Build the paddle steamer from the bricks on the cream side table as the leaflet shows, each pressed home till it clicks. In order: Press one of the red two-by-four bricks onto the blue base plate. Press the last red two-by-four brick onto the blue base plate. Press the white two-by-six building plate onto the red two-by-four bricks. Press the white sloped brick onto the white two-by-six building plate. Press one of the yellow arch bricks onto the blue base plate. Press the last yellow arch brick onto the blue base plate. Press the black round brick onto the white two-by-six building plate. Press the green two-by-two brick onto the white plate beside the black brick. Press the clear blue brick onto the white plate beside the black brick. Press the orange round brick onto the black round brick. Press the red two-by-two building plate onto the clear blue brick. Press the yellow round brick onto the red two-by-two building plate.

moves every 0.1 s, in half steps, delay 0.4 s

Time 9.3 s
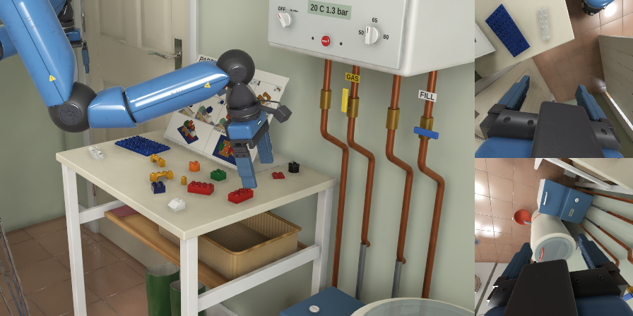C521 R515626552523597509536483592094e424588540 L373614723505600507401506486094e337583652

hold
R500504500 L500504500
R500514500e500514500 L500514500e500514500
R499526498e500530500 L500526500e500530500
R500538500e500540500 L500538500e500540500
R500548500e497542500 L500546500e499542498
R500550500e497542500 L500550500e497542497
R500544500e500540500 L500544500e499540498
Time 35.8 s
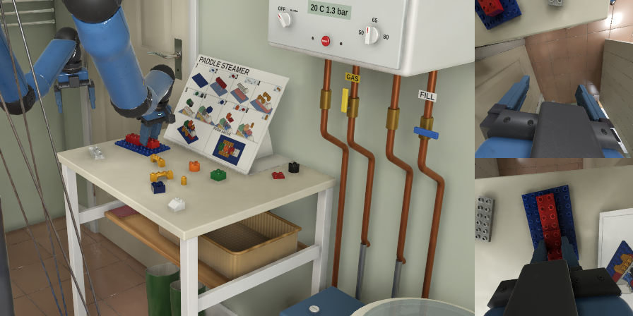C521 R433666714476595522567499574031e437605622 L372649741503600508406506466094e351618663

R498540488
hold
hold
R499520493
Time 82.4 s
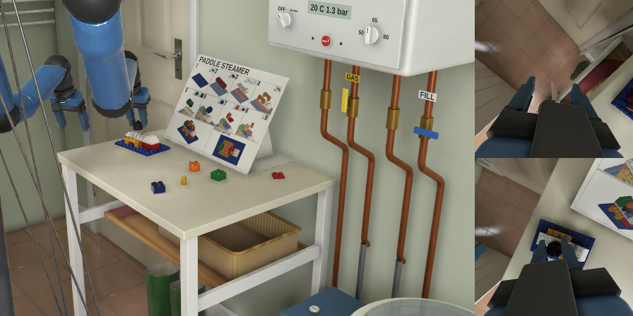C521 R425655724509592539598499480031e426606622 L369664740508594533597501474072e346625645

R500506500
hold
R500498500
hold
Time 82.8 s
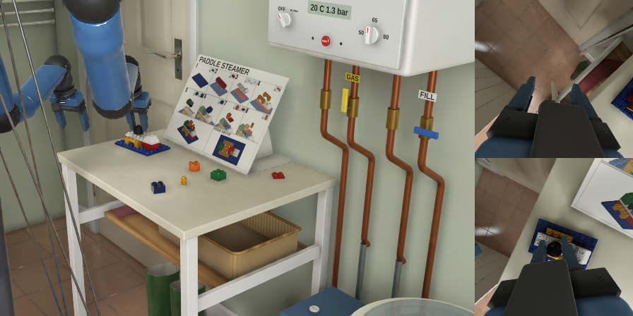C521 R425658724508592539598500480031e426606621 L369664740508594533597501474072e346625645

hold
R500502500
R500504500
R500510500
R500518497499498498500
R501526494
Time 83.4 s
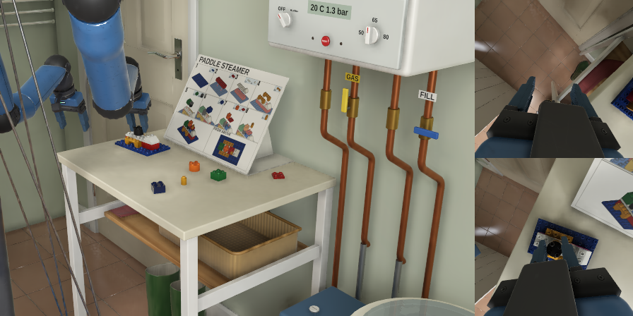C521 R425659724508592539598500480031e426606621 L369664740508594533597501474072e346625645

R501536492497500500500
R501534492
hold
hold
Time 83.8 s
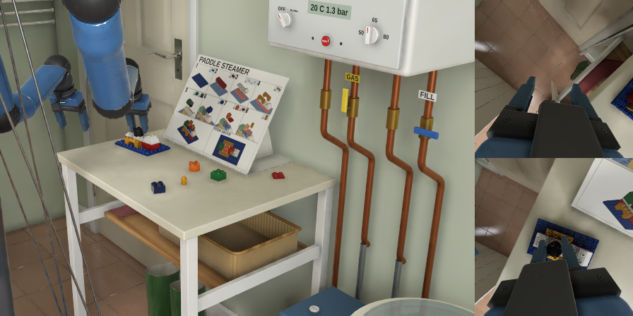C521 R425660724508592539598500480031e426606622 L369664740508594533597501474072e346625645

R501518494496500501500
R500504497496500501510
R499500498
R500500500498500501500
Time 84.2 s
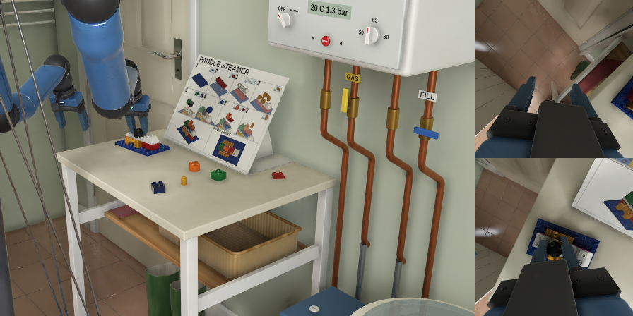C521 R425661724508591540598500480031e426606622 L369664740508594533597501474072e346625645

hold
hold
hold
R499496498
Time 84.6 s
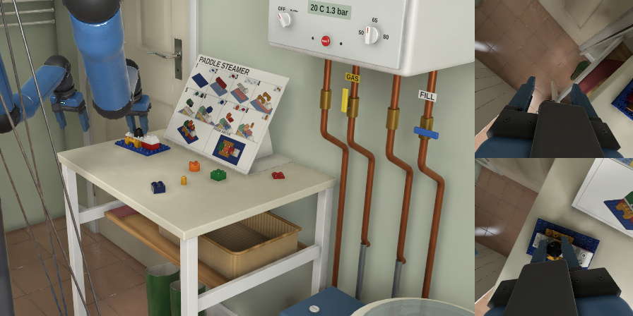C521 R425661724508592539598500480032e426606621 L369664740508594533597501474072e346625645

R502482496
R507466489500502500513
R517462473498506501500
R530470458498510501500
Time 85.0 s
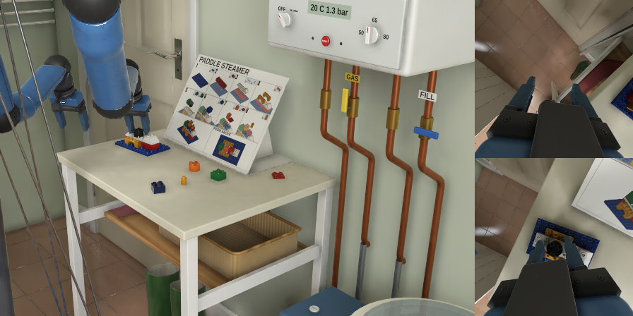C521 R425661724508592539598500480041e426606622 L369664740508594533597501474072e346625645

R546478439497516503500
R559484424497518503500
R568490416497518503500
R573496412497520503500
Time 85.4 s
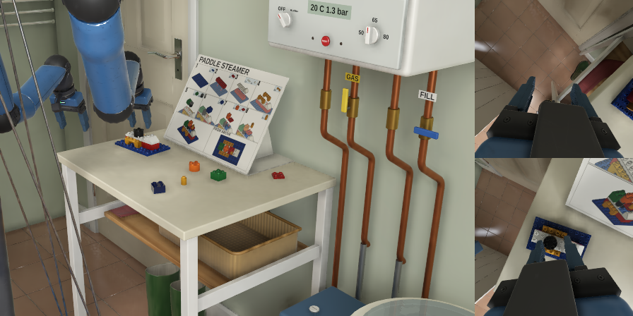C521 R428654720508592538597501477043e427608619 L369664740508594533597501474072e346625645

R576500413496520501500
R577502414496518501500
R577502414497518500500
R579504413497518500500
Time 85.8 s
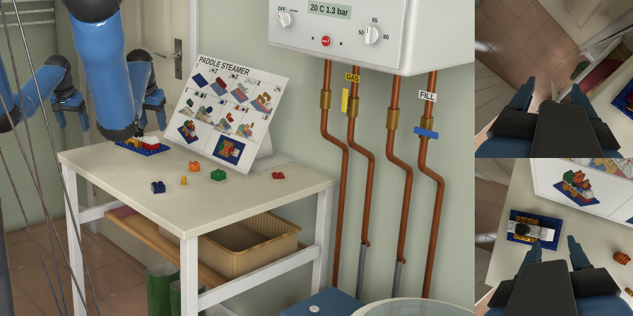C521 R441650703511593535593502464054e431616607 L369664740508594533597501474072e346625645

R579504413497518500500
R579506413497518500500
R578508416497518500500
R575512418496518498500
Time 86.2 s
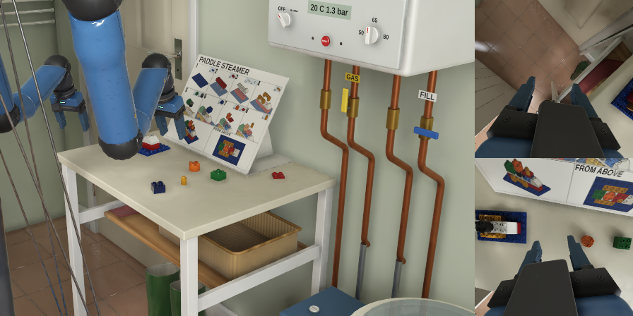C521 R458651684515594532587502451054e435622593 L369664740508594533597501474072e346625645

R570516428497516497500
R560522441499514498500
R545528463499510498500
R529532484
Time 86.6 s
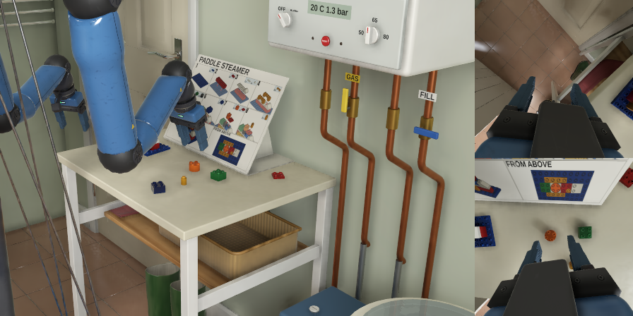C521 R474652667518594529581502441054e437625581 L369664740508594533597501474072e346625645

R513522494
hold
hold
hold
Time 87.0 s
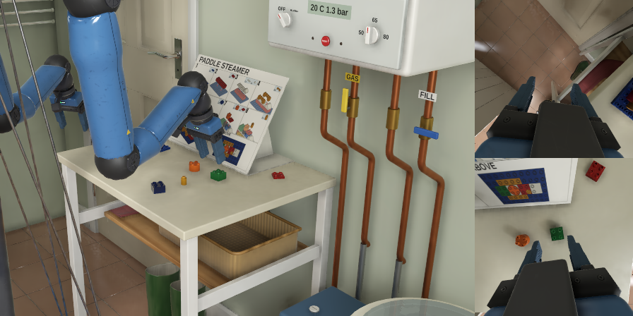C521 R487657654522594525575500433054e436626574 L369664740508594533597501474072e346625645

hold
R504514505
R506528508
R509536508
R509538508
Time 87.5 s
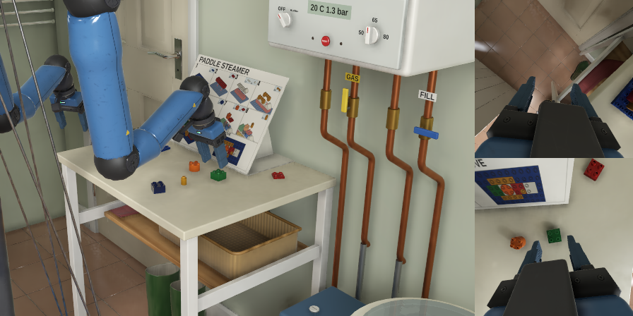C521 R488659654523594525574500433054e436627573 L369664740508594533597501474072e346625645

R506532508
R505522506
R503510503
hold
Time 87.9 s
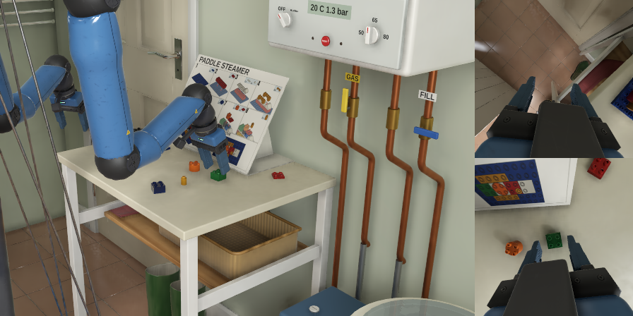C521 R490666656523594525574500433054e437627574 L369664740508594533597501474072e346625645

R500500500
R500500500500500500460
R500500500500500500460
R500498500500500500460
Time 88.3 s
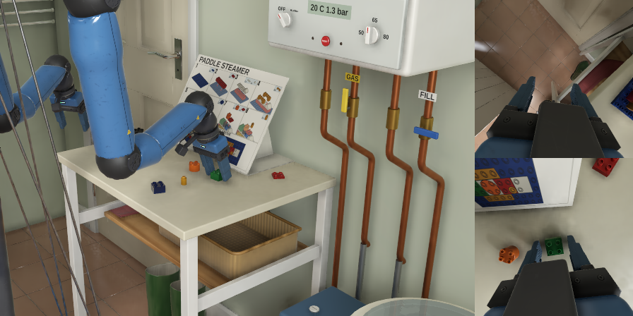C521 R491670657523594525574500433054e437626574 L369664740508594533597501474072e346625645

hold
hold
R500500500500500500460
R500500500500500500469
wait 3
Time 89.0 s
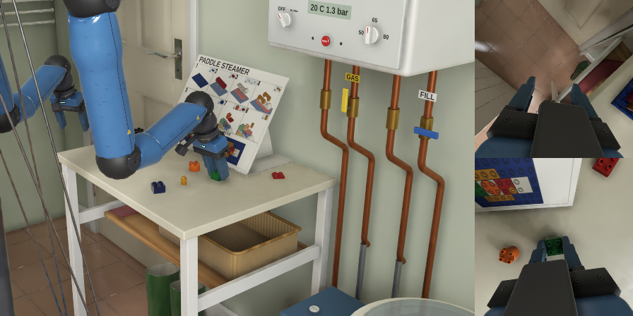C521 R491670657523594525574500433031e437626574 L369664740508594533597501474072e346625645

R498476501
R492454506500496500500
R475448526496484501500
R453452546494472502500
R434462564493460504500
R421470577491452502500
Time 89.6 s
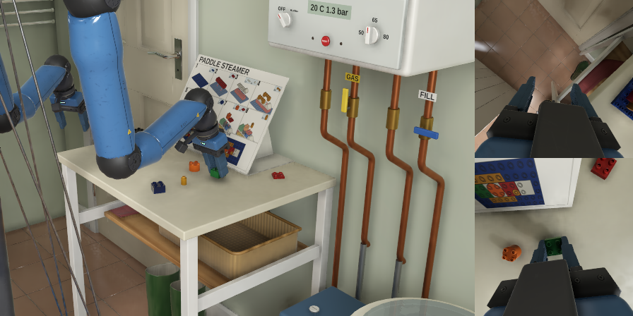C521 R491666657523594525575500434031e437626575 L369664740508594533597501474072e346625645

R416476584493448504500
R415478585494446505500
R413480584495446504500
R413480584498446504500
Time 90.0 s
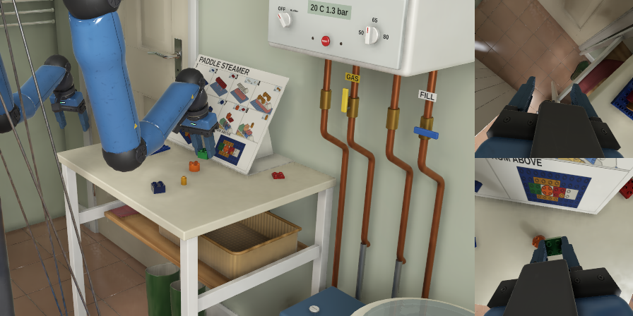C521 R479657668515596525589498454031e439625582 L369664740508594533597501474072e346625645

R413482584501446504500
R415484585501446504500
R415486585504446505500
R415488585507446505500
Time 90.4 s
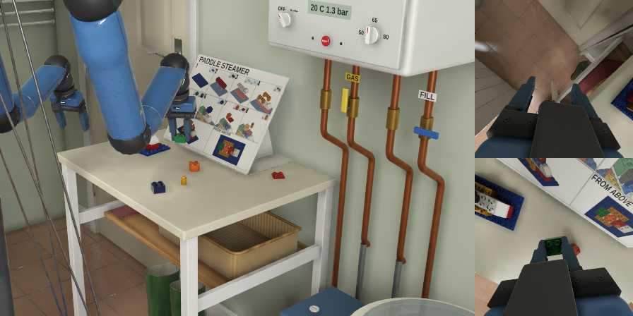C521 R460652687503597524600499494031e440620597 L369664740508594533597501474072e346625645

R416494584508448504500
R418500583508448504500
R427508572508454504500
R438514561509460505500
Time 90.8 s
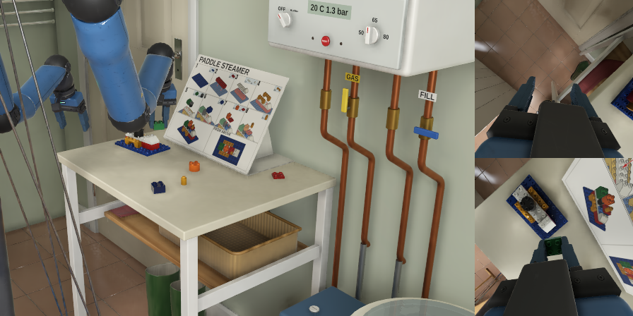C521 R440649706490597523594502535031e437612613 L369664740508594533597501474072e346625645

R459524541508472504500
R478528523506486501500
R492518512503494500500
R500506503
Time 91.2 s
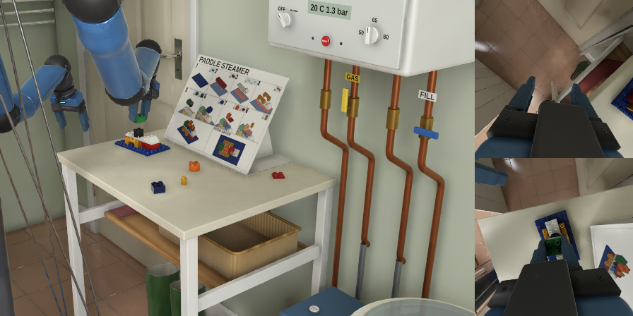C521 R423650723478595522574501567031e433600629 L369664740508594533597501474072e346625645

hold
hold
R502506499
R500514500
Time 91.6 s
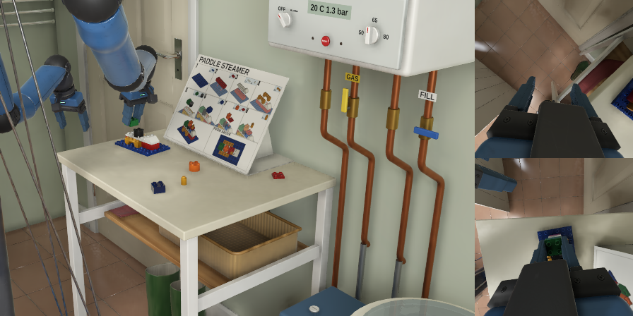C521 R418654728475594522566500575031e431592635 L369664740508594533597501474072e346625645

R500516500
R500512500
R502516499
R503520497
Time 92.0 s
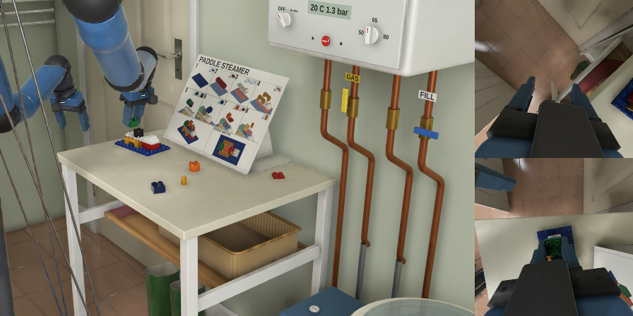C521 R418656728475594522566500575031e431592635 L369664740508594533597501474072e346625645

R502512499
hold
R500500500
hold
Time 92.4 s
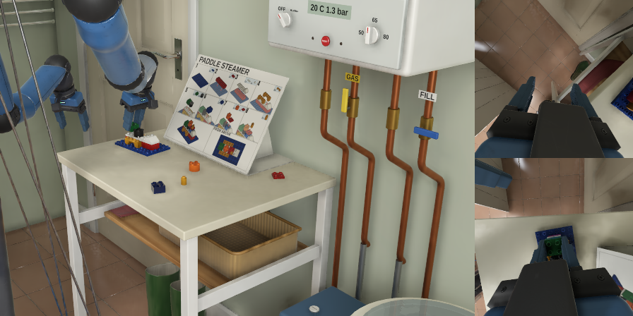C521 R418659728475594522566500575031e431592635 L369664740508594533597501474072e346625645

hold
R500500500
R500504500
R500510497
R500518497
R499528493497500500500
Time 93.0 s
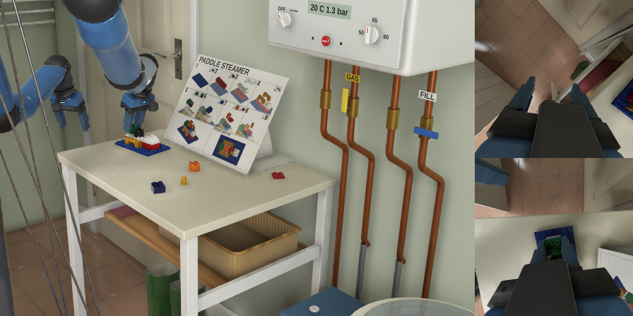C521 R418660728475594523566500575031e432591636 L369664740508594533597501474072e346625645

R500534490
R501534489
hold
hold
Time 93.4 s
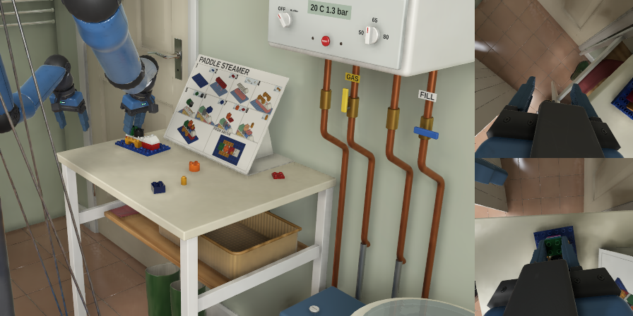C521 R418662728475594523566500575031e432591636 L369664740508594533597501474072e346625645

R501518494497500500500
R499504498497500500510
R500500500
R500500500500500500500
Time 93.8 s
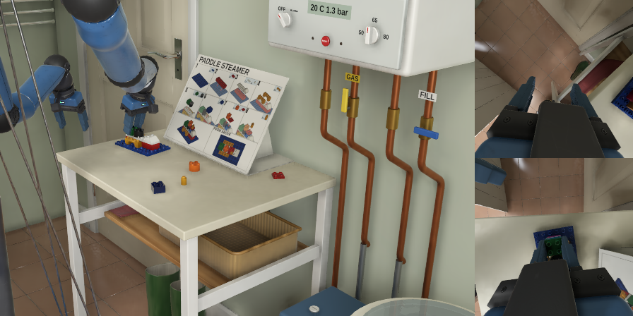C521 R418662728475594523566499575031e432590637 L369664740508594533597501474072e346625645

hold
R499494498
R502476496
R506458488500502500513
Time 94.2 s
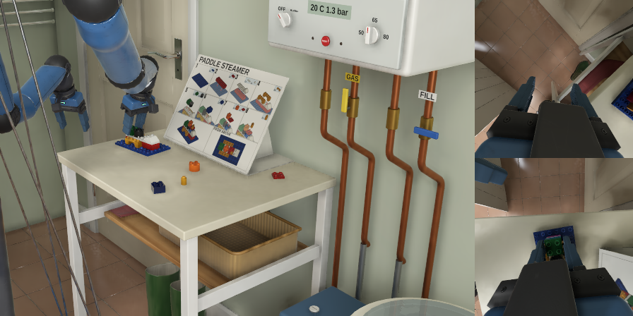C521 R418662728475594522566500575041e432591636 L369664740508594533597501474072e346625645

R516458466500506500500
R527466442500508500500
R536476417499510498500
R540484403499514498500
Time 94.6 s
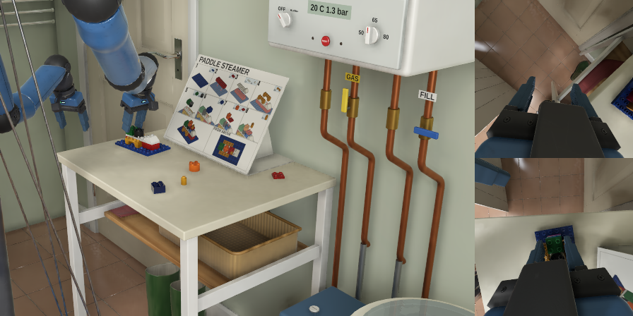C521 R418658727475594523567500575048e432592635 L369664740508594533597501474072e346625645

R544494392500516500500
R544500387500514500500
R543504385499514498500
R542508383499516498500
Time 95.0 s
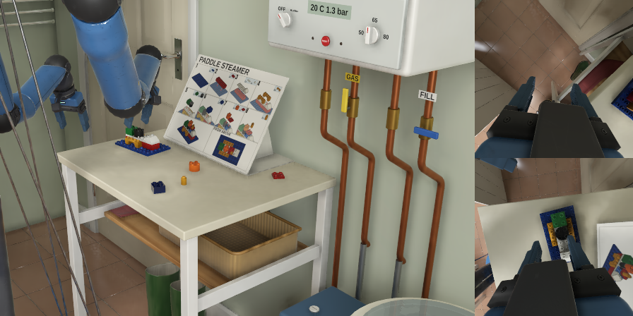C521 R425651713477594525572499570054e433606622 L369664740508594533597501474072e346625645

R539510383497516500500
R538510382497516500500
R536510380497516500500
R535510381497516500500
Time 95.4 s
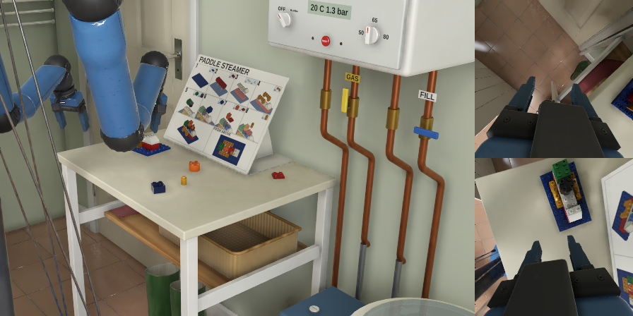C521 R434651692481594528578498562054e435620600 L369664740508594533597501474072e346625645

R532508381497516500500
R532506381497514500500
R530508391494514499500
R524512403494512499500
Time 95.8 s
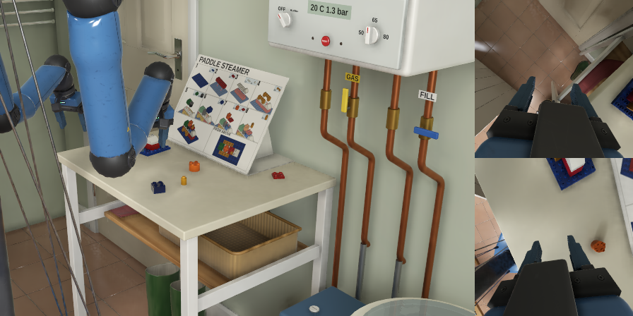C521 R442653666484594529586498552054e434626576 L369664740508594533597501474072e346625645

R515522433494508499500
R508532462497506500500
R505524483497504500500
R502510493
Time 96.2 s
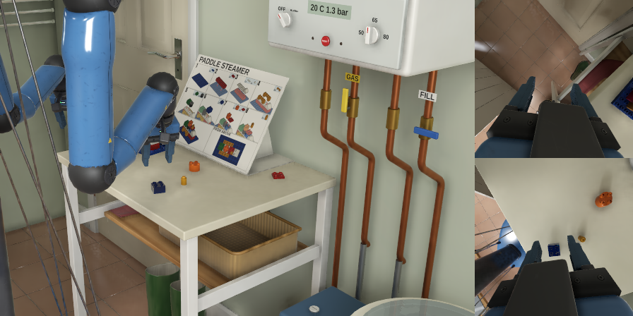C521 R450654638488595529591499541054e427627555 L369664740508594533597501474072e346625645

hold
hold
R497514503
R495528507
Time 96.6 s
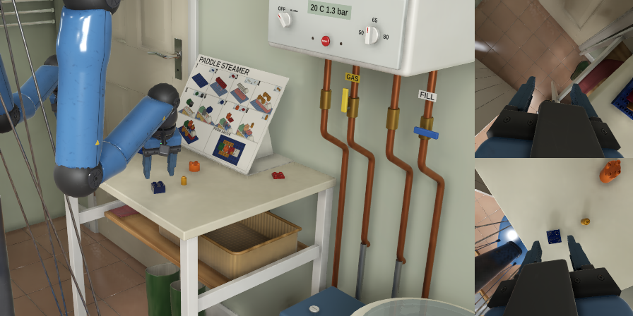C521 R452659630489596527593500537054e421625547 L369664740508594533597501474072e346625645

R496536508
R498538510
R496532508
R496524508
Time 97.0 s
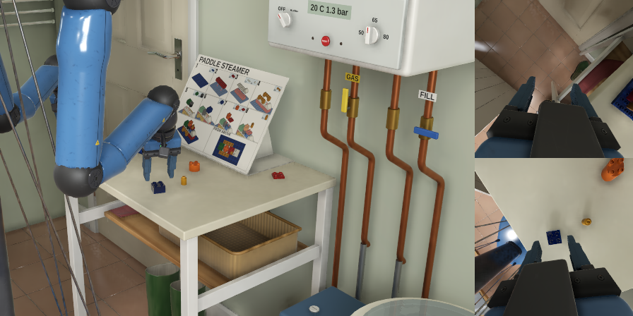C521 R451662631489596527593500537054e422625547 L369664740508594533597501474072e346625645

R498512504
hold
hold
R499500498500500500460
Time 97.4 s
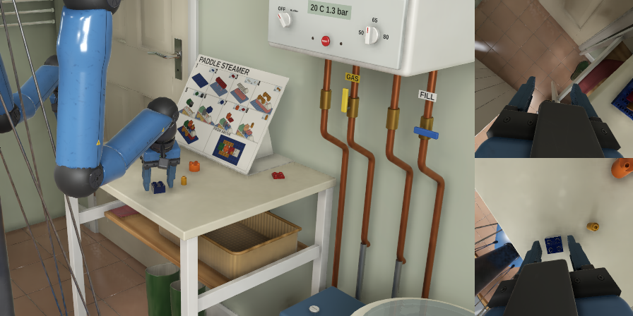C521 R451669633489596527593500537054e422625546 L369664740508594533597501474072e346625645

R500500500500500500460
R500500500500500500460
hold
R500500500500500500460
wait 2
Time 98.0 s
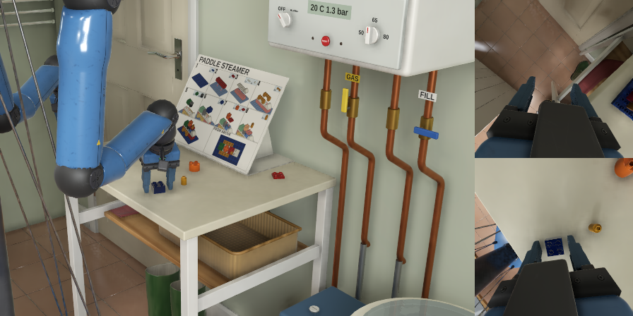C521 R451670633489596527593500537054e422625546 L369664740508594533597501474072e346625645

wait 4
R498476501
R498452510
R492452535500494500500
R486462563500490500500
